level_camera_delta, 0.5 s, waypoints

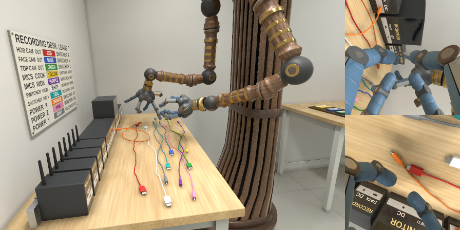R -226 333 1418, -29 92 26, -42 12 -90, 31, tips 0 -25 163, 146 0 157, 0 25 163, -144 0 159. L -58 260 1168, -92 15 37, -36 -69 -62, 38, tips 0 29 179, 29 0 179, 0 -29 179, -28 0 179. Base. Camera 436, -1 25 97, 100 3 0

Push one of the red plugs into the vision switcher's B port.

R503537506480556493501t500500500i500500500m500500500r497500497 L500500500500500500501i500500500m500500500r500500500
